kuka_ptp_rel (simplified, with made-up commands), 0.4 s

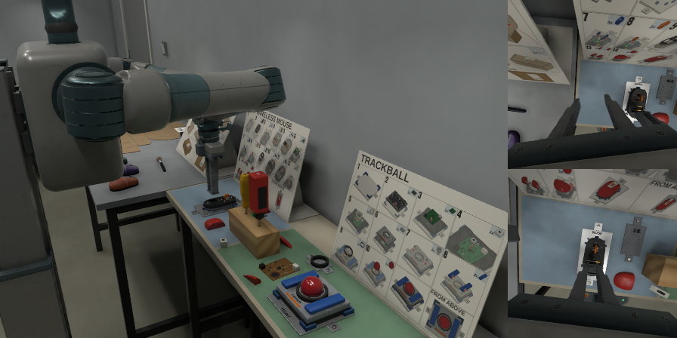R joints 87 -15 -111 86 88 -70 102, 446 215 76, 0 -1 -100, 0 -100 1, 20. L joints 72 66 -83 117 -101 85 65, 503 381 132, 0 0 -100, 23 -97 0, 59. Torso joints 773. Base. Camera -13 -1050 656, 41 84 -36, 89 -45 -3

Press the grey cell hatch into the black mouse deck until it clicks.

R: PTP_REL {A1 -1.77, A2 -0.59, A3 -1.75, A4 -1.54, A5 -1.14, A6 1.40, A7 -0.28}
R: GRIP(11.8)
L: PTP_REL {A1 -0.21, A2 0.02, A3 -0.10, A4 -0.07, A5 -0.20, A6 -0.26, A7 -0.05}
SET_torso({t1 2.2})
